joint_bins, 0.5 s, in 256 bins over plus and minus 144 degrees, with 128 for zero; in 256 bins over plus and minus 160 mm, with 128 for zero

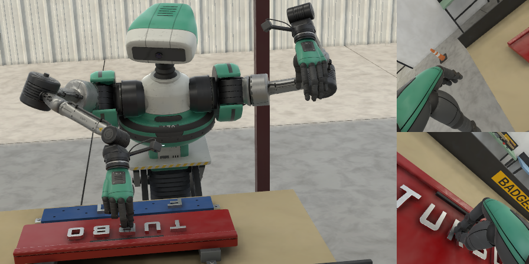R joints 129 36 -123 91 79 -52 62, 643 -143 73, 1 0 -100, 100 0 1, 0, tips 14 39 124, 23 46 124, 6 47 123, -10 42 60, -21 41 54. L joints 120 75 -58 104 89 -105 28, 444 361 333, 0 0 -100, -100 0 0, 96, tips 15 12 123, 21 -106 124, 4 -106 125, -13 -107 122, -28 -104 102. Torso joints 184. Base. Camera 2116 -98 811, -94 9 -32, 11 99 -4

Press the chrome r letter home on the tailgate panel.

129 129 129 128 129 126 127 0 128 136 125 126 124 127 128 125 126 128 129 126 128 128 127 128 128 128 128 128 128 128 255 128 128 128 128 128 128 128 128 128 128 128 128 128 128 128 128 128 128 128
